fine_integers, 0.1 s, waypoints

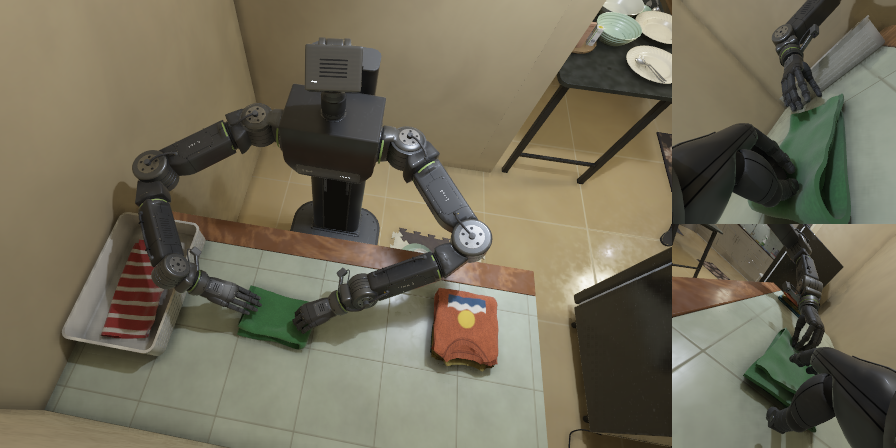R 518 -181 901, 1 19 -98, 5 98 19, 71, tips 13 25 104, 20 105 96, 3 112 99, -13 109 94, -28 97 79. L 539 9 887, 22 -38 -90, -45 78 -44, 6, tips 13 -30 104, 18 -48 106, 3 -49 105, -10 -49 102, -24 -51 92. Base. Camera 760 122 1909, -46 -7 -89, -18 98 2
51769,-18109,90120,791,31236,2920,7097,1288,2504,10435,2010,10483,9615,342,11241,9858,-1254,10856,9402,-2783,9685,7917,53855,894,88694,-7678,28469,-6597,593,1253,-3003,10426,1751,-4849,10554,328,-4863,10508,-1040,-4899,10207,-2359,-5090,9192,0,0,0

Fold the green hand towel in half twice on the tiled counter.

51717,-17650,89341,790,31266,2737,7145,1240,2445,10395,1966,10663,9478,344,11150,9883,-1262,10851,9407,-2783,9696,7912,53850,894,88579,-7748,28530,-6562,1225,1140,-2422,10545,1756,-4838,10551,328,-4907,10565,-1041,-4895,10208,-2348,-5188,9194,-16,8,-1
